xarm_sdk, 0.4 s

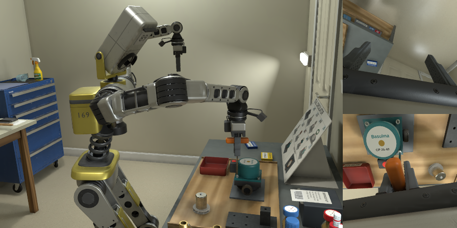R 501 -215 176, 0 0 -100, -11 -99 0, 17. L 311 448 404, 0 0 -100, 0 100 0, 110. Base. Camera 288 -1325 615, -1 97 -25, 100 0 -4
right.set_servo_cartesian([501.0, -214.7, 175.9, 179.8, 0.0, -6.3])
right.set_gripper_position(133)
left.set_servo_cartesian([311.2, 448.0, 403.8, -179.9, 0.0, -179.9])
left.set_gripper_position(850)
base.move(0.0, 0.0, 0.0)

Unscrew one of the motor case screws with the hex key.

right.set_servo_cartesian([502.2, -214.2, 176.2, 179.9, 0.0, -55.0])
right.set_gripper_position(0)
left.set_servo_cartesian([311.3, 447.9, 403.9, -180.0, 0.0, -179.9])
base.move(-0.1, 0.0, 0.0)
